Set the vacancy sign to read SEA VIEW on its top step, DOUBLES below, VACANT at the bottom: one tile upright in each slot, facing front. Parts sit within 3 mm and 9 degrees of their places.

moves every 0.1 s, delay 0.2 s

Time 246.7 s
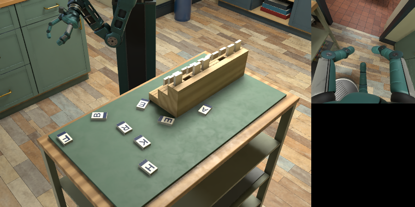C539 R380694610445562444444521580051t500466652i529517653m471517653e444713651

R501500500 B500500481
B500500488
R501500499
hold
hold
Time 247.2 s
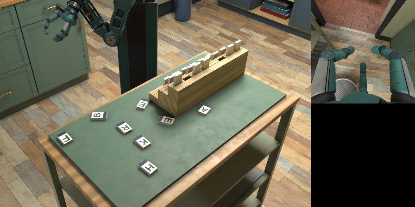C539 R377694617440562449450521584051t500466652i529517653m471517653e443713653

hold
hold
R507501491500498499500
R516502481501495498500
R526504469501491498500
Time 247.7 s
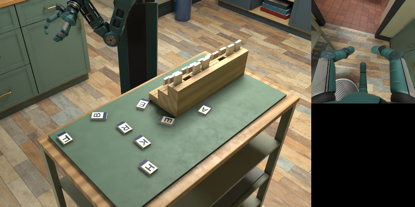C539 R378694615441562448449522583051t500466652i529517653m471517653e443713652

R533504461501489497500
R539505455502486496500
R542505453502485495500
R543505453502484495500
R544505453501483495500
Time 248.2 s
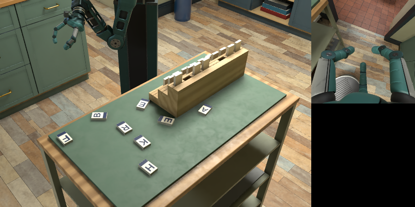C539 R396696595457567440434522572051t500466652i529517653m471517653e448715645

R545504453501482495500
R545504453502482494500
R545503454502482494500
R546503454502482494500
R547503454503483494500
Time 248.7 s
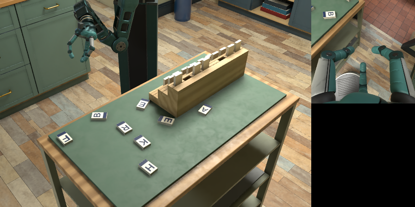C539 R420699571482572433418527551051t500466652i529517653m471517653e450715637

R548503454503484494500
R548503455504485493500
R548503455504485493500
R548503455505486493500
R548503456506488493500
